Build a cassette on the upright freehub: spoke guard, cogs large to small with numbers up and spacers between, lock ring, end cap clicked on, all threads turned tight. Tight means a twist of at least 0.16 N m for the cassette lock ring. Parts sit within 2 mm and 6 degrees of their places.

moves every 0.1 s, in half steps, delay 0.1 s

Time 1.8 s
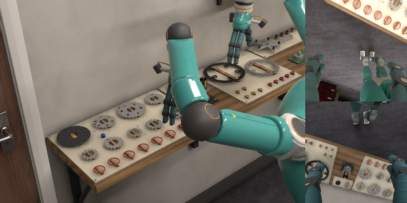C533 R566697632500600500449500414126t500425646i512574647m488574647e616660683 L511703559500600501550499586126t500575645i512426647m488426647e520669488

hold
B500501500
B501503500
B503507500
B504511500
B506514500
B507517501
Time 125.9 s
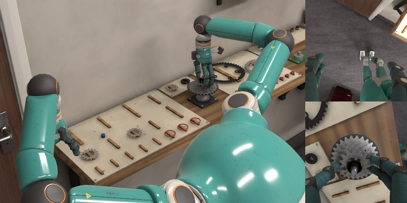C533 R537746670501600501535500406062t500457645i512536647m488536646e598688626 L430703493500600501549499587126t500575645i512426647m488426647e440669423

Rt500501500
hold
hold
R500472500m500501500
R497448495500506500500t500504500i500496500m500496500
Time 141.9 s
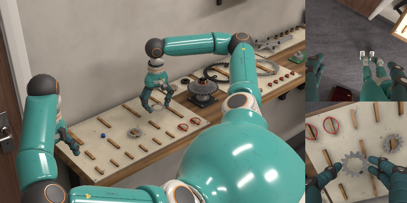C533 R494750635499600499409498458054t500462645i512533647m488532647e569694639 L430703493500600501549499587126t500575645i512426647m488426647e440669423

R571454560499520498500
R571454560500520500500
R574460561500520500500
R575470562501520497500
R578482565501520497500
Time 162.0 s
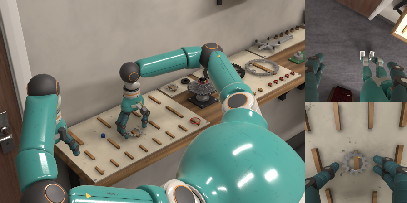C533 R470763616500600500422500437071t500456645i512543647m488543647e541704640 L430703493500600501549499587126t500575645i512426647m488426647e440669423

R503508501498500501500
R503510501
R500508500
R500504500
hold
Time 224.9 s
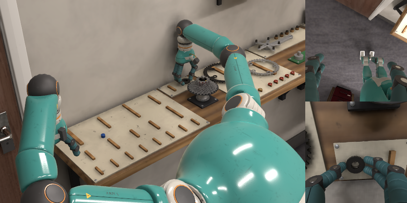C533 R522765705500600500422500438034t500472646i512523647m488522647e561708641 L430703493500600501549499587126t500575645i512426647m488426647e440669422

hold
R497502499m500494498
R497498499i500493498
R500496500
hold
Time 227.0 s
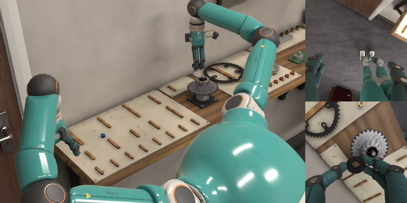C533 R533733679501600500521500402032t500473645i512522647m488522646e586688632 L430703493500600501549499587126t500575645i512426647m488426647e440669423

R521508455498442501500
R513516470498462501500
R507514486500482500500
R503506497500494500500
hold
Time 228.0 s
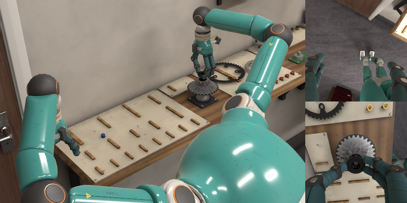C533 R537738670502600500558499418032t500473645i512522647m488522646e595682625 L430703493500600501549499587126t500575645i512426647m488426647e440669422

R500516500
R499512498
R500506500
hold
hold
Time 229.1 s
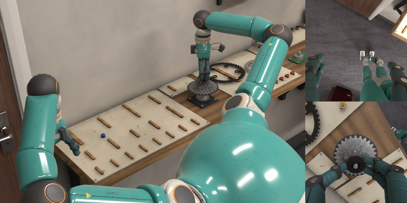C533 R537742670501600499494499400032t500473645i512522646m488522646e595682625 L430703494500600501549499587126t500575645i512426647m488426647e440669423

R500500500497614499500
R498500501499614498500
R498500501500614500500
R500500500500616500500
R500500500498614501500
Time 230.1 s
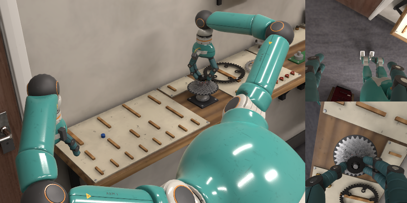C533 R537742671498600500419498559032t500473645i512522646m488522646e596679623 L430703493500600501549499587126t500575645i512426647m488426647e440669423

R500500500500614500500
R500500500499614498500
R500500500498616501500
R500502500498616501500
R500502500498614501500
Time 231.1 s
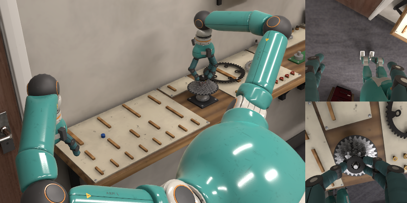C533 R538742671501600502593498536032t500473645i512522646m488522646e593673621 L430703493500600501549499587126t500575645i512426647m488426647e440669423

R499502498498608501500
R499502498500568500500
R500502500500524500500
hold
hold
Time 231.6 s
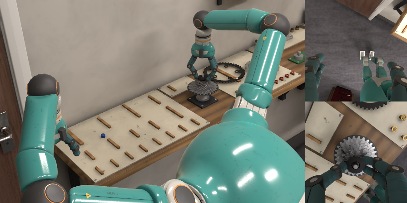C533 R538742670502600501597499475032t500473645i512522646m488522646e591670620 L430703493500600501549499587126t500575645i512426647m488426647e440669423

Rt500505499i500497499m500497499
Rt500501500i500500501m500500501
Rt500498500i500502500m500502500
Rt500497500i500503500m500503500
Rt500496500i500504500m500504500
Rt500496500i500504500m500504500
Ri500504500m500505500
hold
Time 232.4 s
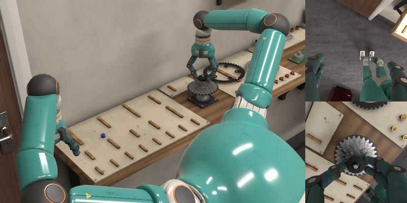C533 R537742670502600501597499475039t500469646i512525646m488524646e591670620 L430703493500600501549499587126t500575645i512426647m488426647e440669422

Ri500503500m500505501
Rt500501500
R500498500498474501500m500501500
R498496501499430503500
R498498501499398503500t500501500
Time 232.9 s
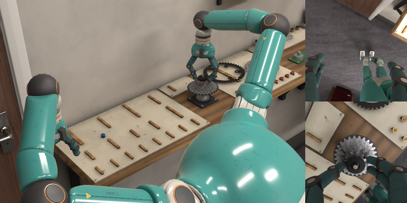C533 R538742670501600501598499482045t500468646i512529646m488530647e591671620 L430703493500600501549499587126t500575645i512426647m488426647e440669422

R500500500498386501500m500501500
R500500500500386500500
R500500500501386502500
R500500500501386502500
R500500500502388499500
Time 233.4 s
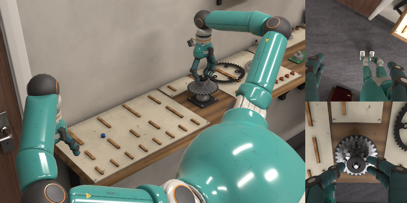C533 R537741670500600500566500575044t500469646i512529646m488530646e593674622 L430703493500600501549499587126t500575645i512426647m488426647e440669422

R500500500502386499500
R500500500500386500500
R500500500500386500500
R500500500500386500500
R500500500500386500500
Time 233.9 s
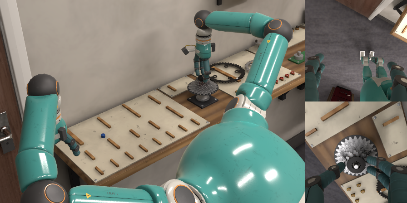C533 R537741670500600500466500594044t500469646i512529646m488530646e594677623 L430703493500600501549499587126t500575645i512426647m488426647e440669422

R500500500501386502500
R500500500501386502500
R500500500502386499500
R500500500502386499500e504514505
R500500500500386500500
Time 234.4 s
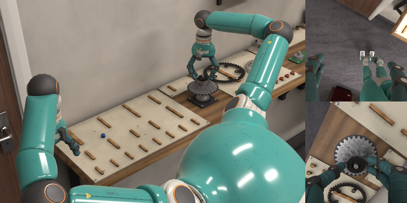C533 R537741670500600500401500516044t500469646i512529646m488530646e595678623 L430703493500600501549499587126t500575645i512426647m488426647e440669422

R500500500500388500500
R500500500502388499500
R500500500502386499500
R500500500500386500500
R500500500500386500500
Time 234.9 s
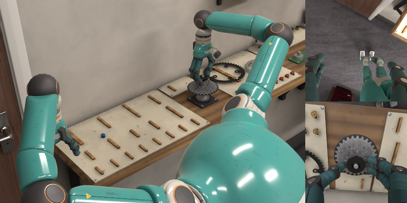C533 R537741670500600500439501421044t500469646i512529646m488530646e596681624 L430703493500600501549499587126t500575645i512426647m488426647e440669423

R500500500501386502500
R500500500501386502500
R500500500500388500500
R500500500502412499500
R498500501500456500500
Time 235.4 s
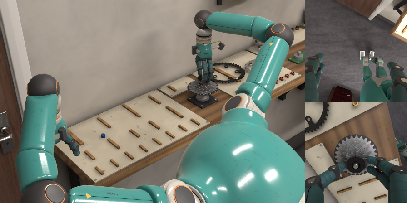C533 R537741670500600500540500408044t500469646i512529646m488530646e596682624 L430703493500600501549499587126t500575645i512426647m488426647e440669423

hold
R500500500500500500500
hold
hold
R500502500
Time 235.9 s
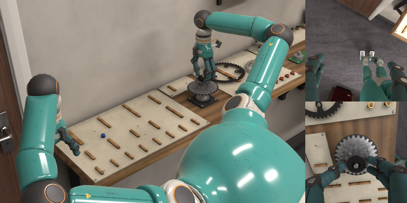C533 R537741670500600500557500418044t500469646i512529646m488530646e596682624 L430703493500600501549499587126t500575645i512426647m488426647e440669423

Rt500505500i500496500m500496500
hold
Rt500505500i500496500m500496500
Rt500501500i500496500m500496500
Ri500496500m500496500
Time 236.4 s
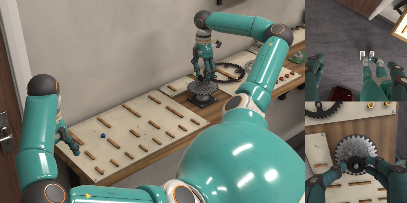C533 R537742670500600500557500418037t500472646i512526646m488526646e596682624 L430703493500600501549499587126t500575645i512426647m488426647e440669423

Ri500501500m500496500
Rt500502499i500499500m500500501
Rt500506498i500497499m500498499
Rt500509498i500494499m500495499
Rt500507499i500495499m500496499
R500500500500526500500
R500500500500572500500
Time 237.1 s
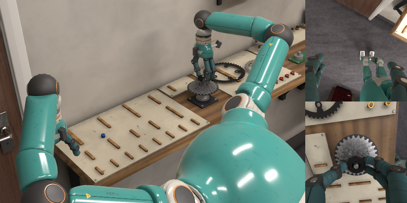C533 R537742670500600500555500416035t500473646i512525647m488525647e596682625 L430703493500600501549499587126t500575645i512426647m488426647e440669423

R500500500500604500500t500507498m500495498e502500499
R497500499500614500500i500494498
R500500500500616500500t500508497
R502500499500616500500t500506498i500496499m500497499
R500500500498616501500i500495499m500495499
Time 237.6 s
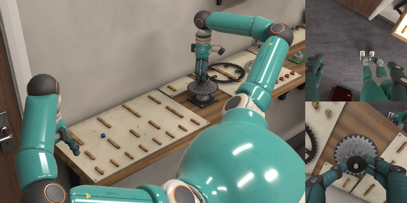C533 R537742670500600501461500408035t500474645i512525646m488526646e596681624 L430703493500600501549499587126t500575645i512426647m488426647e440669423

R500500500498616501500t500507498i500495499
R500500500500616500500
R500500500499616498500e500498500
R499500498497616499500t500506499i500496499m500496499
R500500500500616500500
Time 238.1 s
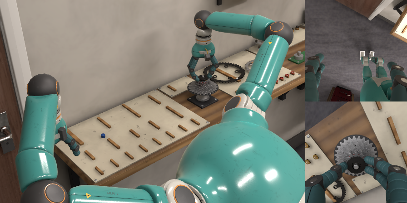C533 R537742670500600500400500491034t500474645i512525647m488525646e595679624 L430703493500600501549499587126t500575645i512426647m488426647e440669423

R501500502500618500500
R499500498500616500500
R500500500500616500500
R501500502499616498500t500507498i500494499m500494499
R500500500498616501500e497498499
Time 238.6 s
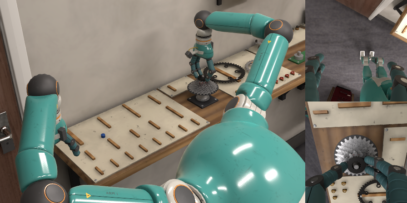C533 R537742670500600500446500584034t500474645i512525647m488525646e595677623 L430703493500600501549499587126t500575645i512426647m488426647e440668422

R500500500498616501500t500506498m500496499
R502500499500616500500
R500500500499616498500
R500500500497616499500m500495498
R500500500498616501500t500507498i500494498m500493498
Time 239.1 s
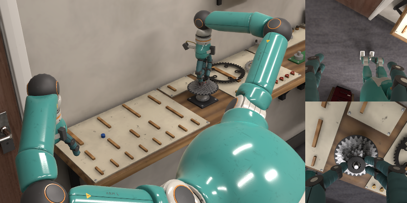C533 R537742670500600500550500587034t500474645i512525647m488526647e594675622 L430703493500600501549499587126t500575645i512426647m488426647e440669423

R500500500500616500500t500506498i500495498m500496499
R501500497498616501500m500495499
R499500498498616501500t500507498m500494499e496490495
R500500500499616498500t500506499m500495499
R500500500500590500500
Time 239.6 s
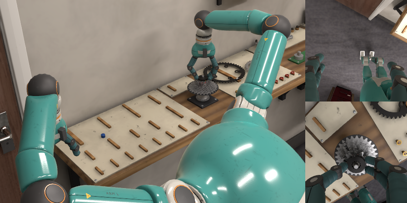C533 R537742670500600500600500497035t500474645i512526646m488526647e592672621 L430703493500600501549499587126t500575645i512426647m488426647e440669423

R501500502500544500500i500495499m500496499
hold
Ri500495499m500496499
Rt500507498i500494499m500495499
Rt500504499i500497499m500498499
Rt500499500i500500499m500501500
Rt500498500i500502500m500502500
Rt500497500i500503500m500503500
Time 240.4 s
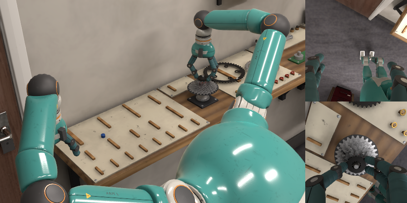C533 R537742670500600500594500467036t500473645i512526646m488526646e591671620 L429703493500600501549499587126t500575645i512426647m488426647e440669423

Rt500496500i500504500m500504500
Rt500497500i500503500
hold
Rt500499500
R499500498500476500500
R499498498500430500500
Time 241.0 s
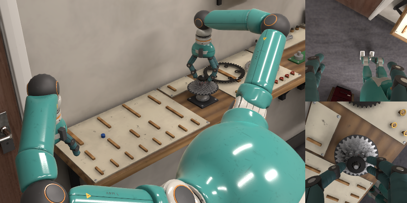C533 R537742671500600500595500469043t500469645i512529646m488529646e591671620 L430703493500600501549499587126t500575645i512426647m488426647e440669423

R500498500501396502500
R501500502501386502500
R500500500500384500500
R500500500502384499500
R500500500502386499500
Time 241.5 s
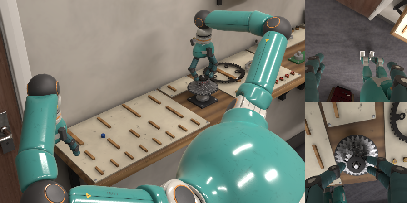C533 R537741670500600500579500561043t500469645i512529646m488530646e593674621 L430703493500600501549499587126t500575645i512426647m488426647e440669423

R502500499500386500500
R500500500500384500500
R500500500500384500500
R500500500500384500500
R500500500501386502500
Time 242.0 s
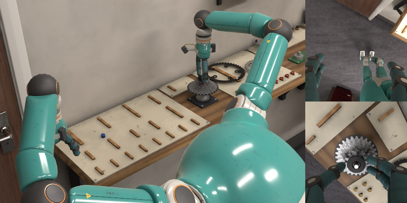C533 R537741670500600500483500598043t500469645i512529646m488530646e594676623 L430703493500600501549499587126t500575645i512426647m488426647e440669422

R500500500501386502500
R500500500502386499500
R500500500502384499500
R500500500500384500500
R500500500500384500500
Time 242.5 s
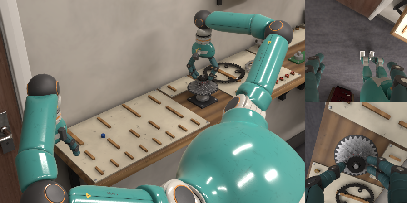C533 R537741670500600500405500531043t500469645i512529646m488530646e595678623 L430703493500600501549499587126t500575645i512426647m488426647e440669422

R500500500500386500500e504512505
R500500500500386500500
R500500500503384501500
R500500500503384501500
R500500500500384500500
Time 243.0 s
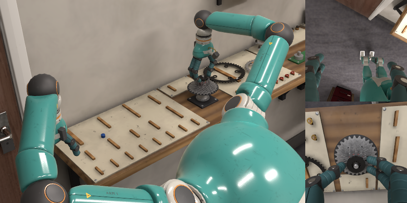C533 R537741670500600501428500430043t500469645i512529646m488530646e596680624 L430703493500600501549499587126t500575645i512426647m488426647e440669422

R500500500500386500500
R500500500500386500500
R500500500502384499500
R500500500502384499500
R500500500500410500500
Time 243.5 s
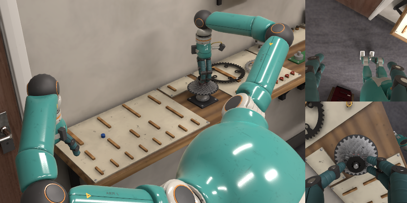C533 R537741670500600500528500404043t500469645i512529646m488530646e596681624 L430703493500600501549499587126t500575645i512426647m488426647e440669422

R500500500500458500500
hold
hold
R500502500
Rt500504500i500497500m500496500
Rt500505500i500496500m500495500
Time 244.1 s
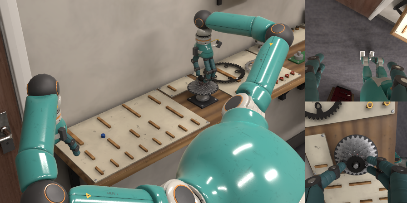C533 R537741670500600500555500417043t500469645i512529646m488530646e596681624 L430703493500600501549499587126t500575645i512426647m488426647e440669422

Rt500505500
Rt500501500i500496501m500495500
Rt500499500i500496501m500495500
Ri500496500m500499500
Ri500495500m500501500
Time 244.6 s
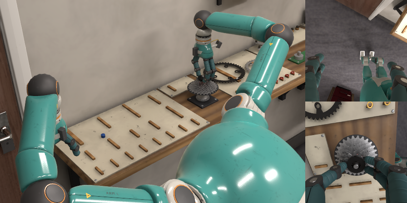C533 R537742670500600500555500416036t500471646i512524647m488524647e596681624 L430703493500600501549499587126t500575645i512426647m488426647e440669422

Rt500504499i500498499m500498499
Rt500507499i500495499m500495499
Rt500508498i500495498
R498500501500508500500t500506499
R498500501500548500500t500506498e501504502
R498500501500590500500t500507498i500494498m500494498
R498500501501610502500t500507498i500493498m500493498
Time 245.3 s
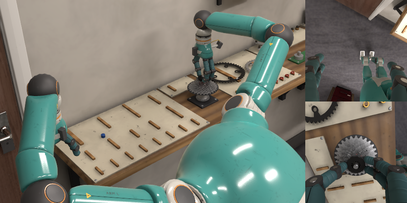C533 R538742670501600500542500409035t500473645i512524647m488525647e596682625 L430703493500600501549499587126t500575645i512426647m488426647e440669422

R498502501500616500500t500508498i500492498m500491498
R500502500498616501500
R500502500498616501500m500492498
R500502500500616500500
R500502500500616500500m500493498
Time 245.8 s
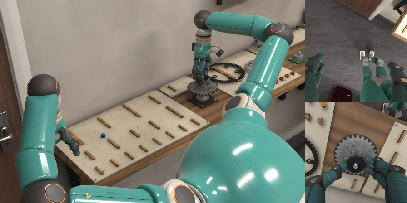C533 R537741670500600500441500419033t500474645i512524647m488524647e596680624 L430703493500600501549499587126t500575645i512426647m488426647e440668422

R501500502500618500500e500500500
R499502503498618501500m500491497
R498502501498616501500m500494499
R500502500499616498500m500495499
R500502500499616498500t500508498
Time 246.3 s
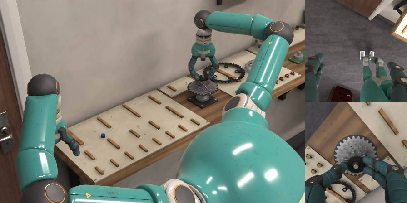C533 R537741670500600500401500515031t500474645i512522646m488522646e595679624 L430703493500600501549499587126t500575645i512426647m488426647e440669422

R500502500500616500500m500494499
R500502500498616501500
R500502500498616501500
R500502500500616500500
R500502500500616500500e499496498
